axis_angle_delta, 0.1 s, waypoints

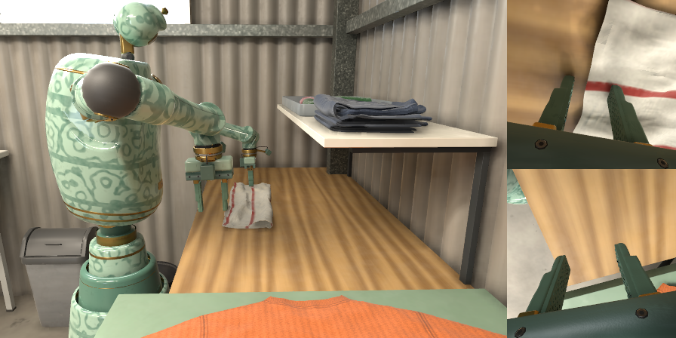R 345 -279 922, 6 0 -100, 100 -4 6, 50. L 450 465 775, 5 -8 -100, -4 -100 8, 37. Base. Camera 428 -1177 1229, 2 97 -23, 100 -2 0

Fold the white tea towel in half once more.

right position: 0.0 0.0 -0.1; rotation: 0.06 0.22 -0.97 0.4
left position: 0.0 -0.7 -0.1; rotation: -1.00 0.06 0.00 1.7; gripper: 2.7
base: 0.0 0.0 0.0
